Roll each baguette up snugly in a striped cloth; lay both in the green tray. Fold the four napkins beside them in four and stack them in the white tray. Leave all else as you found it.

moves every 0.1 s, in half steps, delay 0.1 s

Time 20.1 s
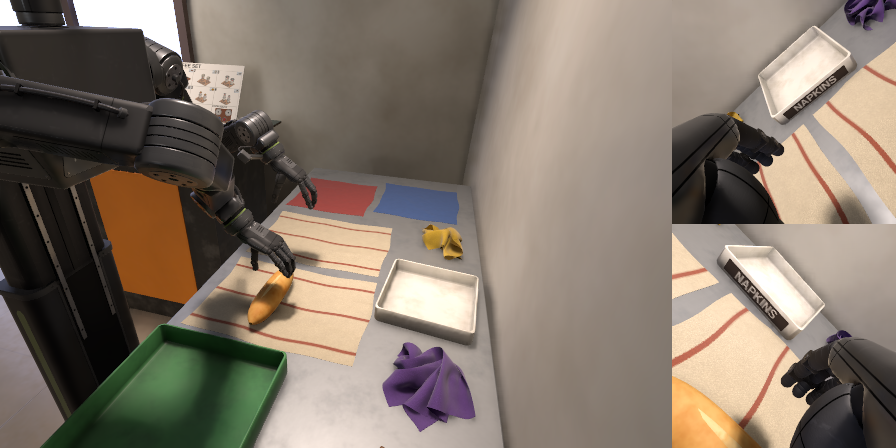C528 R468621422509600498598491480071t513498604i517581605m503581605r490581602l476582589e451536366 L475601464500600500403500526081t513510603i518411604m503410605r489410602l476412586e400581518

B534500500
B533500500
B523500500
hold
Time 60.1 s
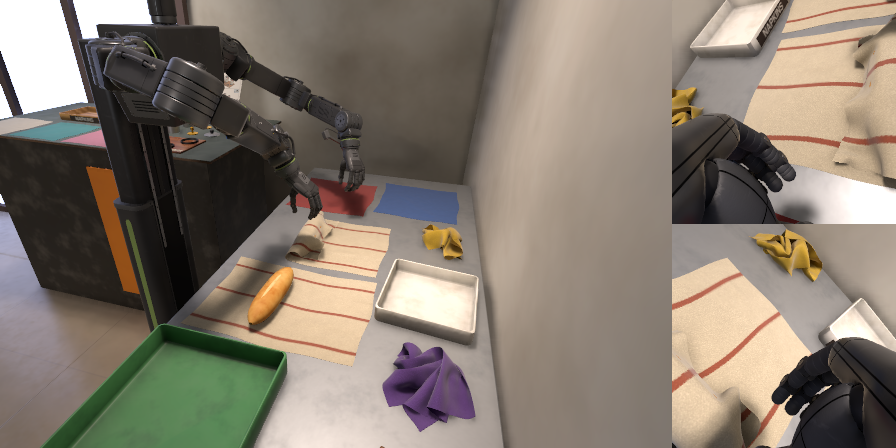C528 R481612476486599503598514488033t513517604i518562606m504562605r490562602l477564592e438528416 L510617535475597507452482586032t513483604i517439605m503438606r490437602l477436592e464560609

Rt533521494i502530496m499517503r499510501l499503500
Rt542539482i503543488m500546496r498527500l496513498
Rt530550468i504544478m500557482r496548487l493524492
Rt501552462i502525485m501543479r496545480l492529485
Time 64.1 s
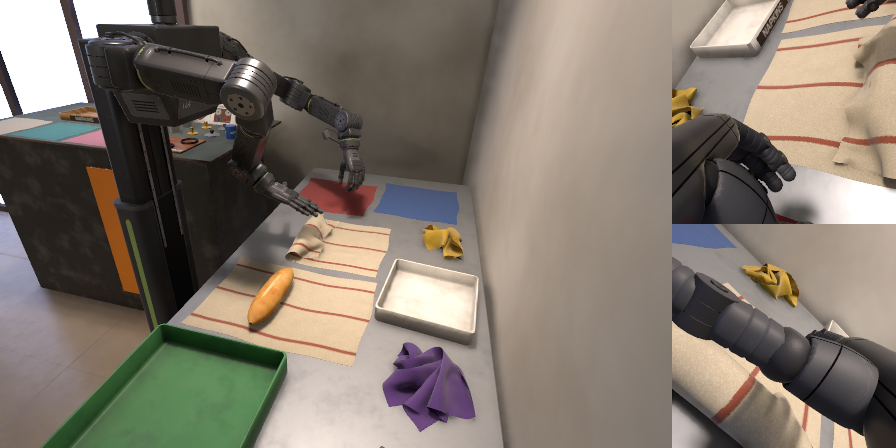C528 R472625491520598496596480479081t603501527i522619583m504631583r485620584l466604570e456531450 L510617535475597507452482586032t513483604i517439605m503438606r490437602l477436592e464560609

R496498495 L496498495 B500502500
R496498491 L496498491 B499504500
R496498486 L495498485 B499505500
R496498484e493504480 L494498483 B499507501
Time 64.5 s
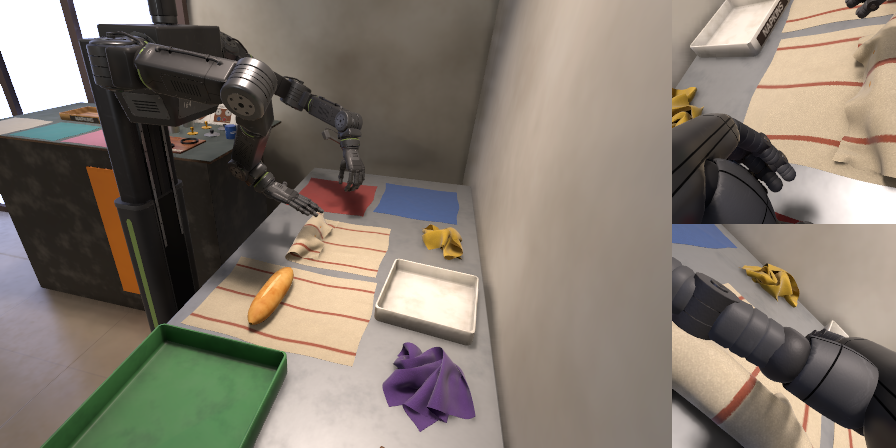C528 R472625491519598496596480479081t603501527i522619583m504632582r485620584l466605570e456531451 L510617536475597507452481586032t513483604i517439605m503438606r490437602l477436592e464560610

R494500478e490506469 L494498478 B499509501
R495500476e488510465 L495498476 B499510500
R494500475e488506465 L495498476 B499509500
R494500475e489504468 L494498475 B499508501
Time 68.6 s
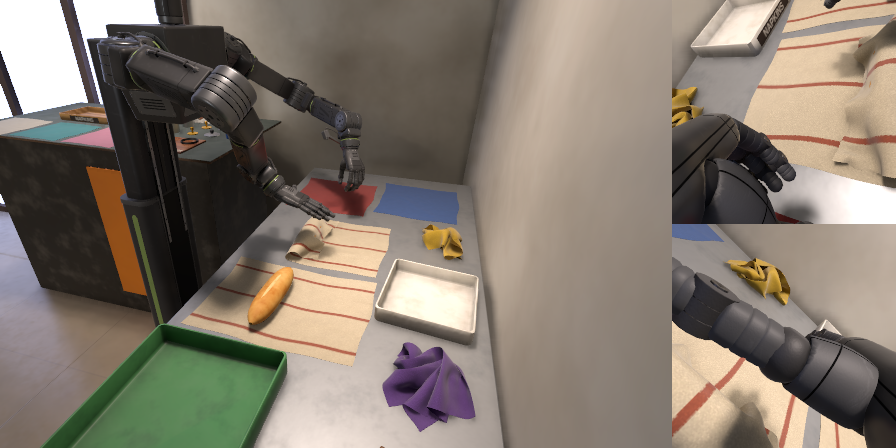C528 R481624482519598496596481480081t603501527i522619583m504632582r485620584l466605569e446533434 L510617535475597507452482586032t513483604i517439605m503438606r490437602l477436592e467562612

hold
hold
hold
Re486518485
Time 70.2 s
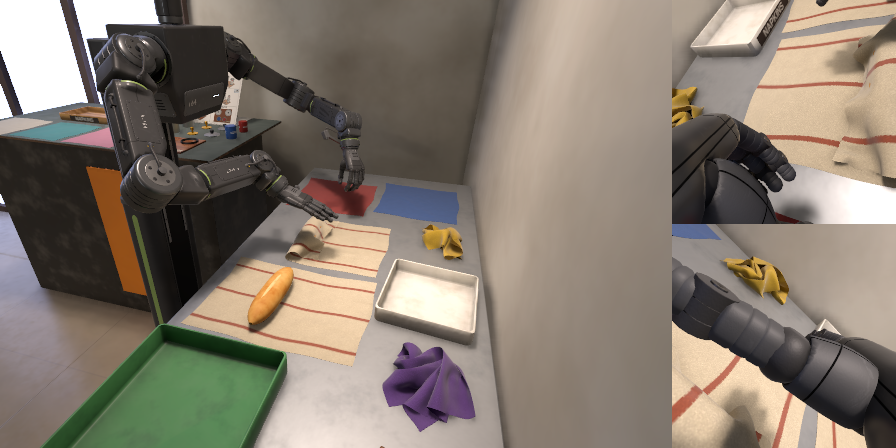C528 R482624480518598496596481480081t603501527i522619583m504632582r485620584l466605569e409573424 L510617535475597507452482586032t513483604i517439605m503438606r490437602l477436592e467562612

Re412586578
Re414582595
Re418576612
Re427564615
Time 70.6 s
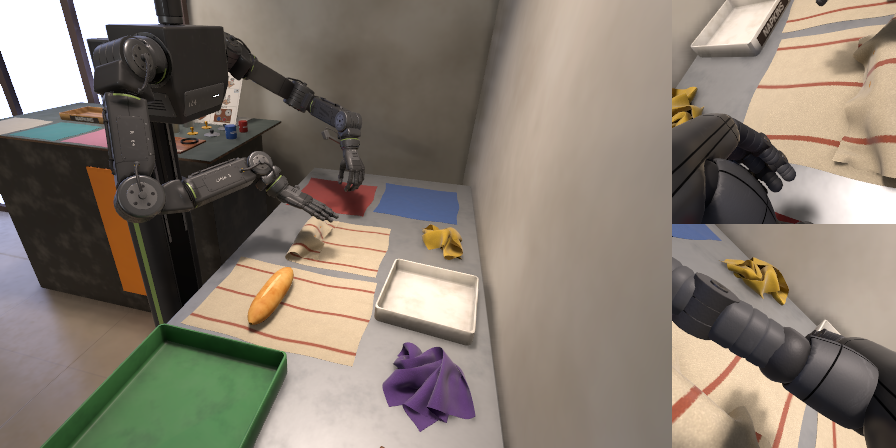C528 R483624480518598497596481480081t603501527i522619583m504632582r485620584l466605569e395587435 L510617536475597507452482586032t513483604i517439605m503438606r490437602l477436592e467562612

Re451542587
hold
hold
hold
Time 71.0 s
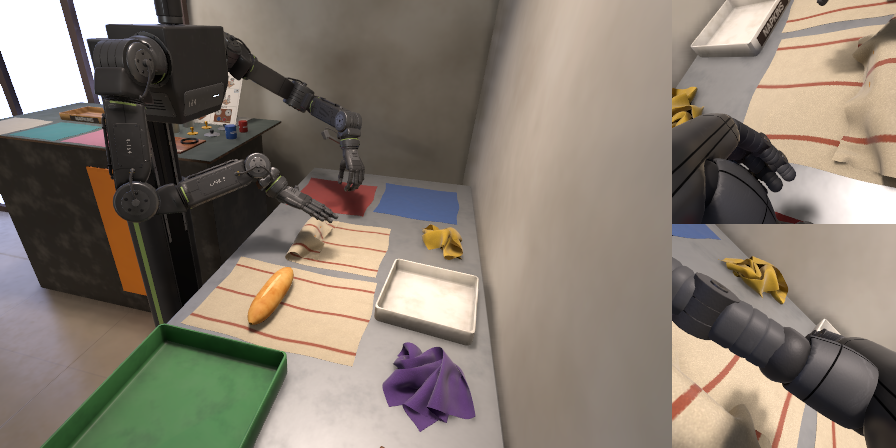C528 R482624480519598496596481480081t603501527i522619583m504632582r485620584l466605569e385595450 L510617536475597507452482586032t513483604i517439605m503438606r490437602l477436592e467562612

hold
R497498501
hold
R495502504499500497500
R491508511499500495500
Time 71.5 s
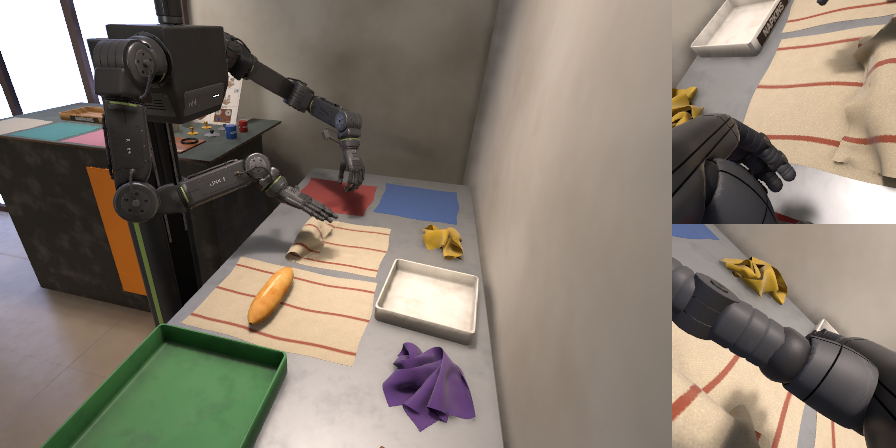C528 R482624480519598496596481480081t603501527i522619583m504632582r485620584l466605569e385596451 L510617536475597507452482586032t513483604i517439605m503438606r490437602l477436592e467562612

R486516520498502492500
R483522529496502486500
R478528538497504482500
R474534545494504478500
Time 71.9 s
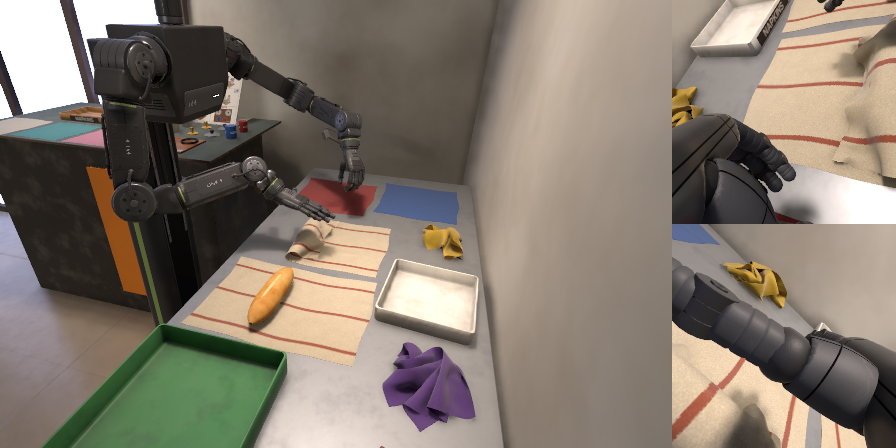C528 R481627483524597494595475479081t603501527i522619583m504632582r485620584l466605569e382597453 L510617536475597507452482586032t513483604i517439605m503438606r490437602l477436592e467562612

R471538550494504478500
R470538552494504475500
R470538552494504475500
R471538553494502475500
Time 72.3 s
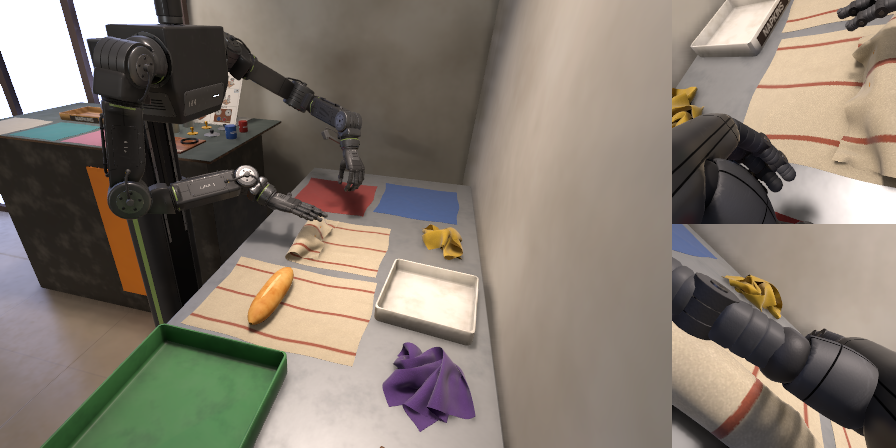C528 R477633491537593490590462478081t603501527i522619583m504632582r485620584l466605569e375598461 L510617536475597507452482586032t513483604i517439605m503438606r490437602l477436592e467562612

R474538548494502478500e482502531
R478538541494502478500e497502512
R485536529496502479500
R489534519497500482500
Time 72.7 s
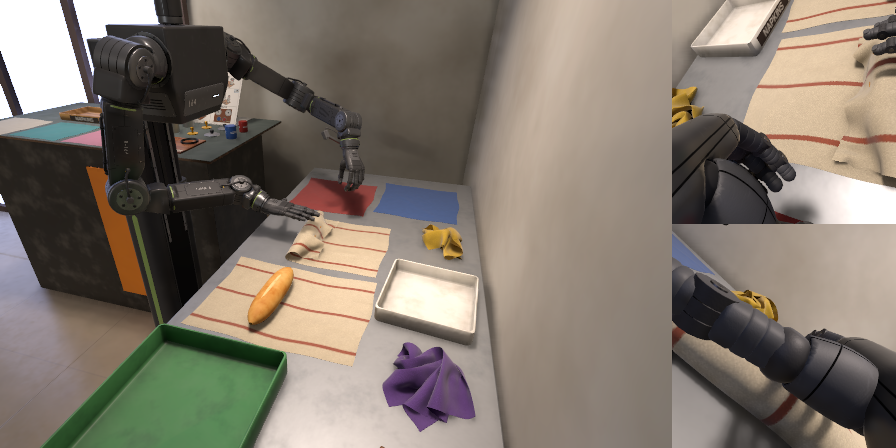C528 R473639499548587486584450478081t603501527i522619583m504632582r485620584l466605569e370599468 L510617536475597507452482586032t513483604i517439605m503438606r490437602l477436592e467562612

R493528512498500487500
R496524507498500492500
R498518503499500495500
R498514499
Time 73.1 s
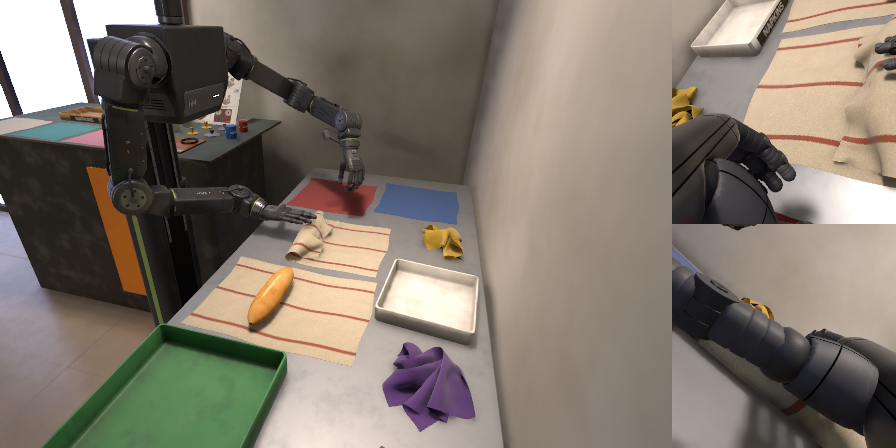C528 R473644501555582485580443478081t603501527i522619583m504632582r485620584l466605569e371599469 L510617536475597507452482586032t513483604i517439605m503438606r490437602l477436592e467562612

R498508499
R498504499
R498502499
hold
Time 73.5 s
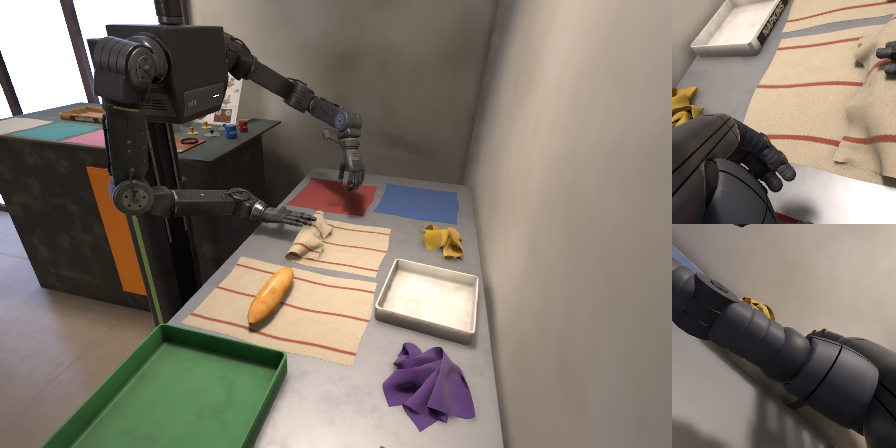C528 R473645501555582485579443479081t603501527i522619583m504632582r485620584l466605569e372599469 L510617536475597507452482586032t513483604i517439605m503438606r490437602l477436592e467562612

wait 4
R499498497
hold
hold
hold
R498500499
R498502499
hold
R497502501
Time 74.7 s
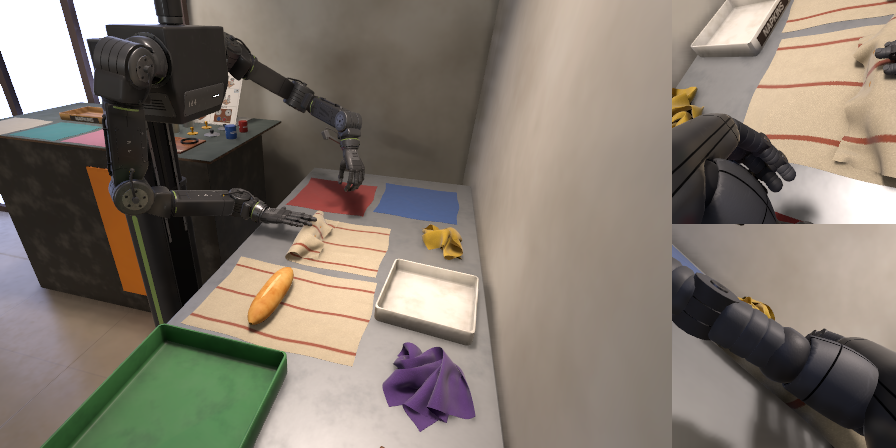C528 R473645501555582485579443479081t603501527i522619583m504632582r485620584l466605569e372599469 L510617536475597507452482586032t513483604i517439605m503438606r490437602l477436592e467562612

R497502501
hold
hold
hold
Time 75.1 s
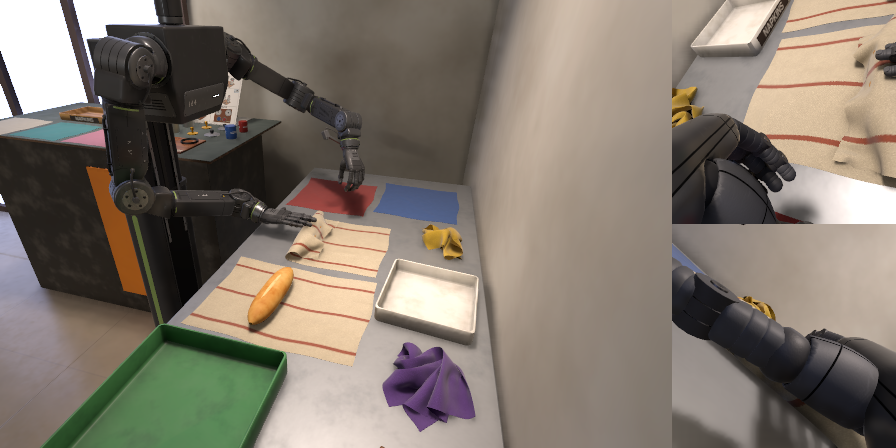C528 R473646501555582485579443479081t603501527i522619583m504632582r485620584l466605569e372599469 L510617536475597507452482586032t513483604i517439605m503438606r490437602l477436592e467562612

R498500499
R498502499
hold
hold
R498500499
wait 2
R498500499
R498502499
hold
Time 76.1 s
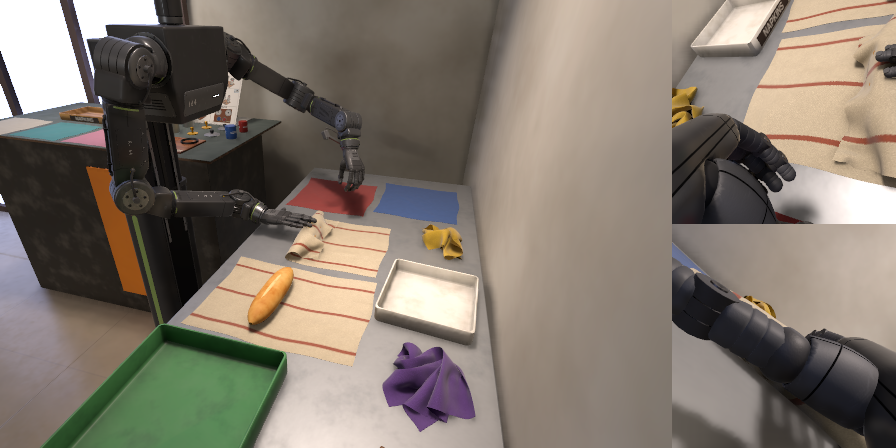C528 R473646501555582485579443479081t603501527i522619583m504632582r485620584l466605569e372599469 L510617536475597507452482586032t513483604i517439605m503438606r490437602l477436592e467562612

R498502499
hold
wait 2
R501500498
R506500497
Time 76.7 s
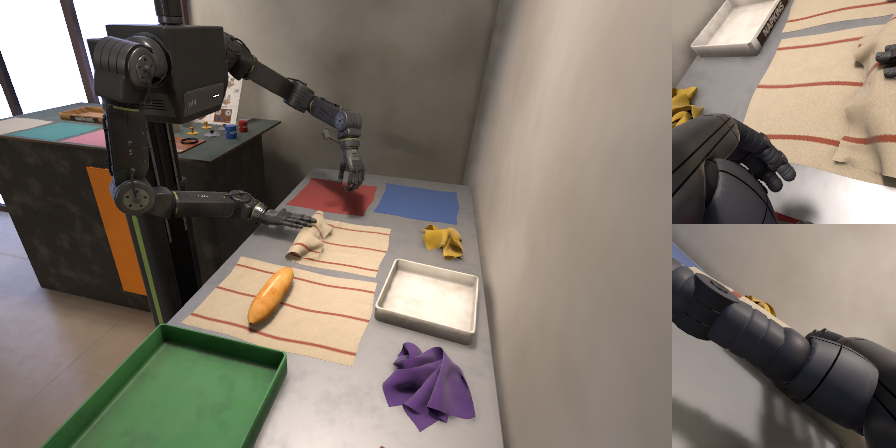C528 R473647501555582485579443479081t603501527i522619583m504632582r485621583l466605569e372599470 L510617536475597507452482586032t513483604i517439605m503438606r490437602l477436592e467562612

R512500495501500503500
R517500494
R518498492502500504500
R520496493502500504500
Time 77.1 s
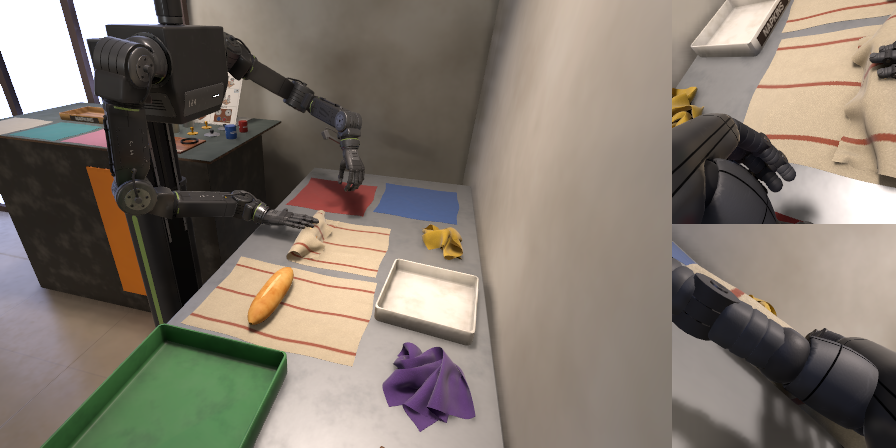C528 R475647500555582485579443479081t603501527i522620582m504632582r485621583l466605569e374599470 L510617536475597507452482586032t513483604i517439605m503438606r490437602l477436592e467562612

R520496493501500505500
R520496493501500505500
R521494492501500505500
R520494493503500506500
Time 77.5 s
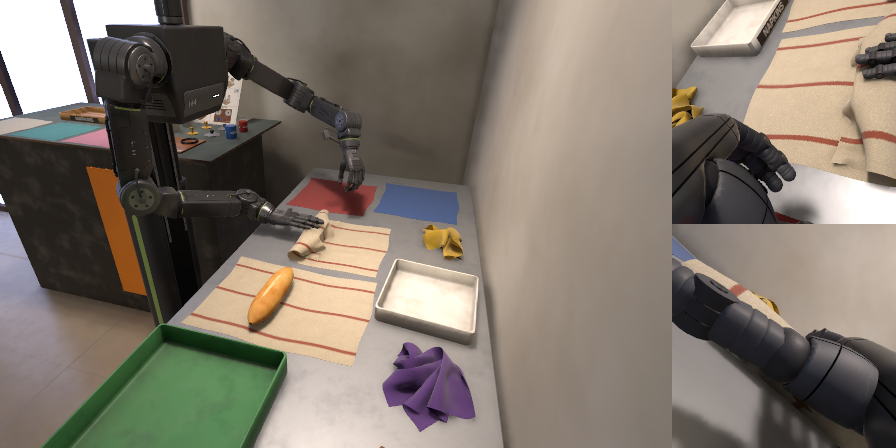C528 R478646499553584485581445478081t603501527i522619583m504632582r485621583l466605569e376600470 L510617536475597507452482586032t513483604i517439605m503438606r490437602l477436592e467562612

R520494493502500508500
R522492494502500508500
R523492493502500508500
R520492493503500506500
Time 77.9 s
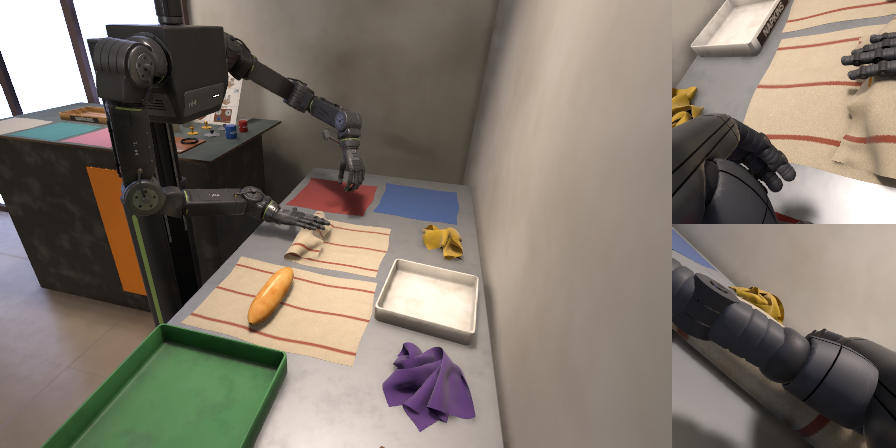C528 R482646498549586486583449478081t603501527i522619583m504632582r485620584l466605569e379600470 L510617536475597507452482586032t513483604i517439605m503438606r490437602l477436592e467562612

R517494494503500506500
R513496494501500505500
R508496495
hold
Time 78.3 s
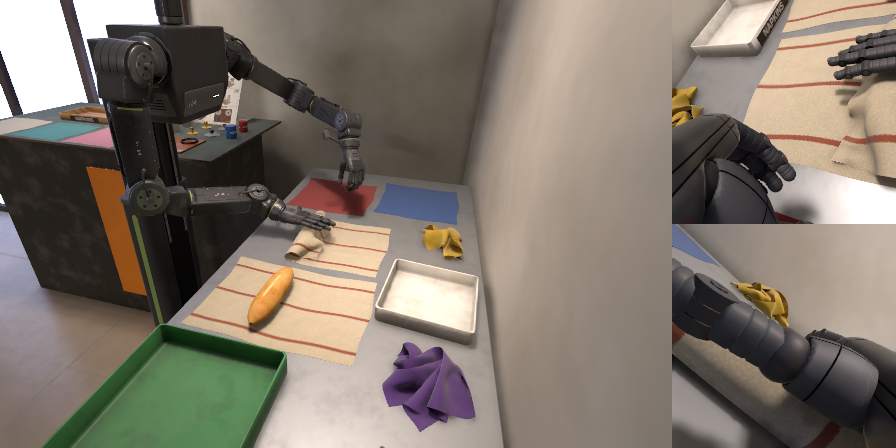C528 R485645498545588488585453477081t603501527i522619583m504632582r485620584l466605569e382600470 L510617536475597507452482586032t513483604i517439605m503438606r490437602l477436592e467562612

hold
hold
R492500502499500497500
R484500504499500495500
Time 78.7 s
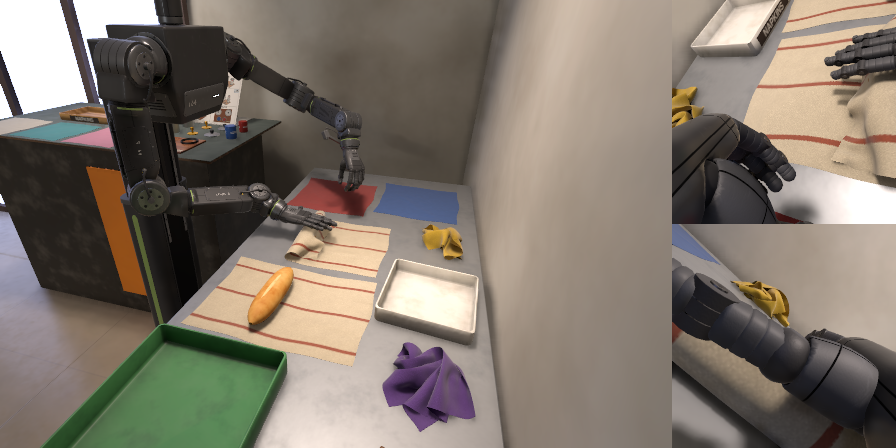C528 R486645497545589488586454477081t603501527i522619583m504632582r485620584l466605569e382600470 L510617536475597507452482586032t513483604i517439605m503438606r490437602l477436592e467562612

R468500507498500492500
R457500510497500489500
R449500512496500486500
R447502515497500485500
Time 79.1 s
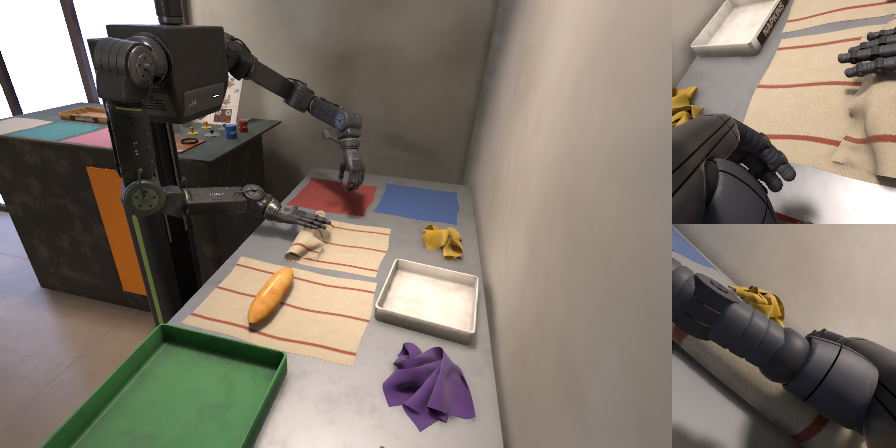C528 R481645499549586486583449478081t603501527i522619583m504632582r485620584l466605569e378600471 L510617536475597507452482586032t513483604i517439605m503438606r490437602l477436592e467562612

R453504512498500487500
R464508509497500489500
R476512505
R485512503
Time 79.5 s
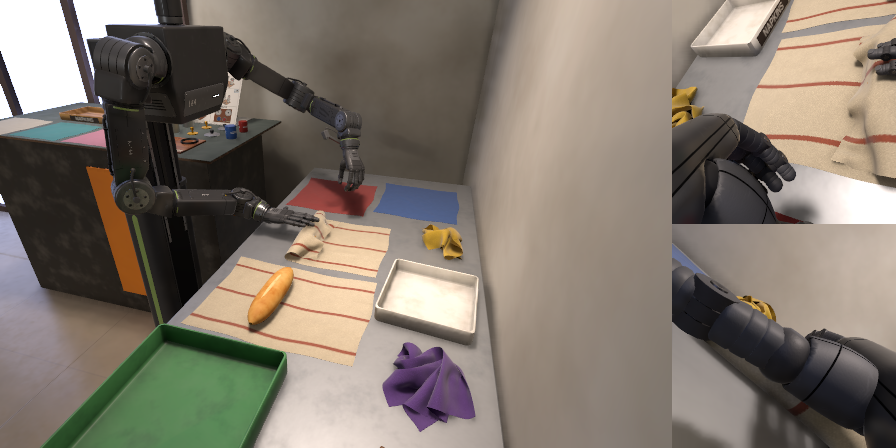C528 R474645501555582485579443478081t603501527i522619583m504632582r485620584l466605569e372599471 L510617536475597507452482586032t513483604i517439605m503438606r490437602l477436592e467562612

R491510499500500500500
R493508500
hold
hold
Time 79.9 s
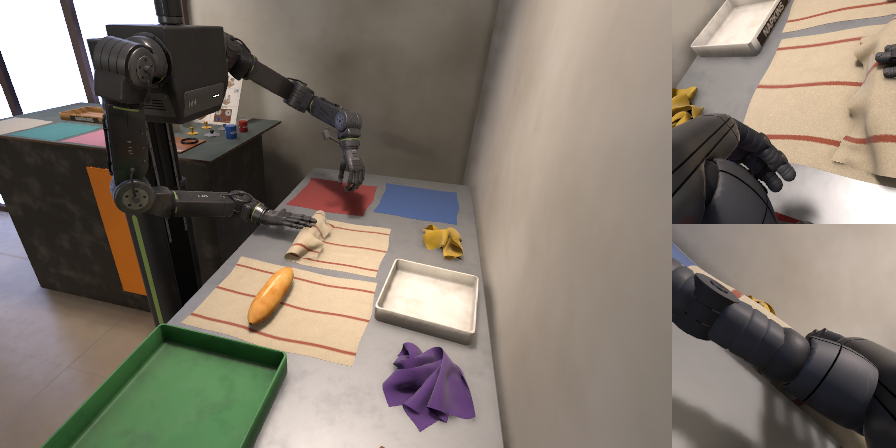C528 R473647501556582485579442479081t603501527i522620582m504632582r485621583l466605569e372599471 L510617536475597507452482586032t513483604i517439605m503438606r490437602l477436592e467562612

R498502499
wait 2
R504502498
R506502497
R512500495501500503500
